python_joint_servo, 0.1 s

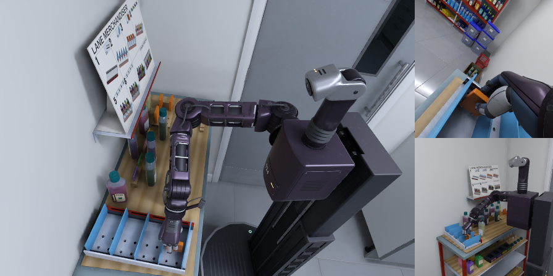R joints 84 17 -109 101 68 -34 21, 422 120 92, -2 3 -100, 27 96 2, 7, tips 13 27 104, 20 47 105, 5 48 105, -9 36 47, -19 35 43. Torso joints 747. Base. Camera 447 432 954, -15 -66 -73, -99 10 12
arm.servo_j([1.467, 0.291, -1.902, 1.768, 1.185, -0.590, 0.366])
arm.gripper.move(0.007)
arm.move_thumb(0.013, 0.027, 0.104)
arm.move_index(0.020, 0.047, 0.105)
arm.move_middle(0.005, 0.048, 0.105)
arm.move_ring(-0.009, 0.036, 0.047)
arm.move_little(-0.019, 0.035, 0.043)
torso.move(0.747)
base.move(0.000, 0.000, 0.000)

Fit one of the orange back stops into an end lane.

arm.servo_j([1.463, 0.290, -1.904, 1.763, 1.182, -0.586, 0.363])
arm.gripper.move(0.000)
arm.move_thumb(0.014, 0.039, 0.100)
arm.move_index(0.018, 0.039, 0.102)
arm.move_middle(0.005, 0.044, 0.103)
arm.move_little(-0.018, 0.034, 0.043)
